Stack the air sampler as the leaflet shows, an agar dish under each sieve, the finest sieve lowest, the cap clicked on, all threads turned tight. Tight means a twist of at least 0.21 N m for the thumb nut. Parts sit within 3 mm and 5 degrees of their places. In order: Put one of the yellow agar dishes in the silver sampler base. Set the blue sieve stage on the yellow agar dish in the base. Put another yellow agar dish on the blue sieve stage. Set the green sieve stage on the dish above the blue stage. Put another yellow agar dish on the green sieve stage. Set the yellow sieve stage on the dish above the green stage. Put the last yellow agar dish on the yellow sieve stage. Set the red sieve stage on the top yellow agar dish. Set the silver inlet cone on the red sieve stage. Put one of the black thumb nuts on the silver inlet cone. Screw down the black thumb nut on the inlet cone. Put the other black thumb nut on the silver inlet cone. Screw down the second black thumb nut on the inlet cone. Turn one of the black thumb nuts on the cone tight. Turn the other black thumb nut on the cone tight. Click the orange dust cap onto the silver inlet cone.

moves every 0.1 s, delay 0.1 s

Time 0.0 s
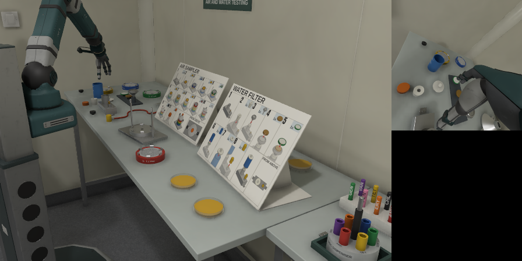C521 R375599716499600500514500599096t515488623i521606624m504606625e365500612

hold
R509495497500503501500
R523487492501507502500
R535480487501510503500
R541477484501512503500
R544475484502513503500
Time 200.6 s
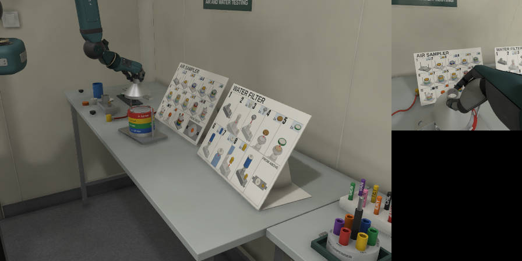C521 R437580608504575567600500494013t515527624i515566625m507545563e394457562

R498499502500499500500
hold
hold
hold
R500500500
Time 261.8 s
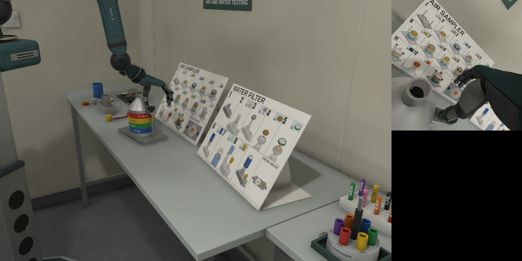C521 R463603595516599506592483536072t522501624i524588625m506588625e409471570

R514500495500502500500t497509500
R512500490500503500500t494507500
R507500486500503499500t492505500
R501500485500502499500t490500500
R494500486500502500500t488495500
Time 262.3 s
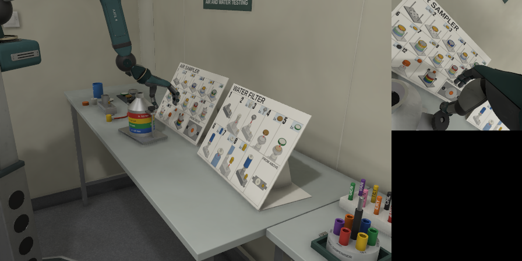C521 R468603590517598506593482531057t522515624i524588625m506588625e410471566

R489501490t488492500
R486501495t491489500
R484501499499499500500t496487499
R486501505500498500500t500489499
R489501510500497500500t503493500
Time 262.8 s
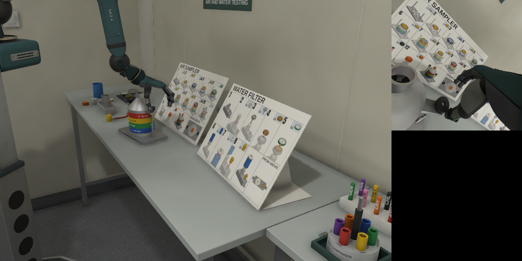C521 R461603588517598506593482531069t508504624i524588625m506588625e409470566

R495500513500497500500t505499501
R500500513500497500500t506501501
R505500513t506504501
R510500511500499500500t505506501
R514500507t504509501
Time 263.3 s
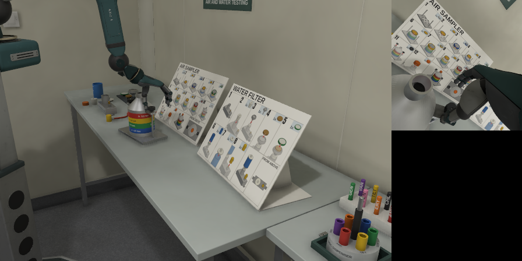C521 R461603594516599506592483536076t516497624i524588625m506588625e409470570

R516500501500501500500t501511501
R515500495500502500500t498513500
R513500490500503499500t493513500
R507500487500503499500t491509500
R501500485t489503500
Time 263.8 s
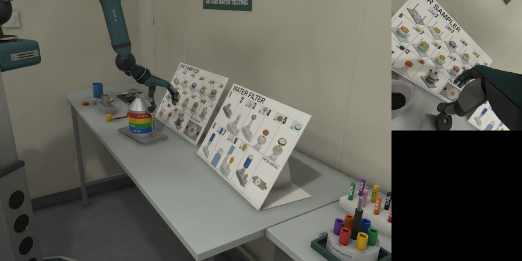C521 R468603591517598506593482532059t524514624i524588625m506588625e410471567

R494500486499501500500t487497500
R489501490500501500500t488493500
R486501495500500500500t491490500
R485501499t497490500
R487500505500498500500t501492500
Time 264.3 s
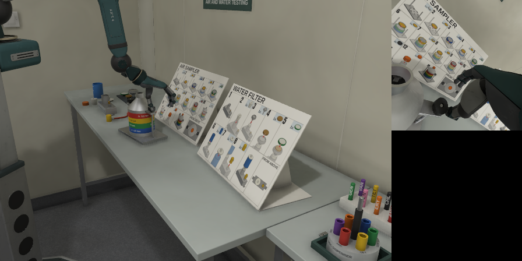C521 R463603587517598505594482531065t508508624i524588625m506588625e410470566

R490500509500497500500t503494500
R495500507t504497500
Rt506499500
Rt505501500
Rt505502501
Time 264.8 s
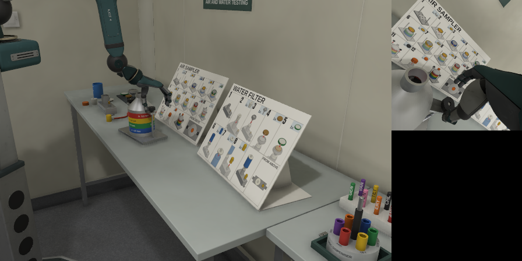C521 R460603589517598506593482533071t512502624i524588625m506588625e409470567

R500500501t504503501
R500500507500499500500t504504501
R502500512500498500500
R506500513500498500500t503506500
R510500511
